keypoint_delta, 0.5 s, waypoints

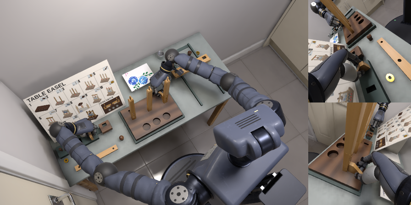R 51 1345 618, 15 94 -31, -86 -3 -51, 7, tips 16 35 124, 25 57 125, 7 57 126, -10 43 56, -22 41 51. L -308 1358 394, 0 100 0, -87 0 -50, 7, tips 15 -36 124, 24 -57 126, 6 -58 125, -10 -42 56, -22 -42 51. Base. Camera 1405, 1 92 39, 100 -1 0

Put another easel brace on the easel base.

R500501500511501506491500494t500493500i499507500m500508500r500499501l500500500 L539456527506501506494501499t502480493i498512496m500509495r500500500l500500500 B500500500
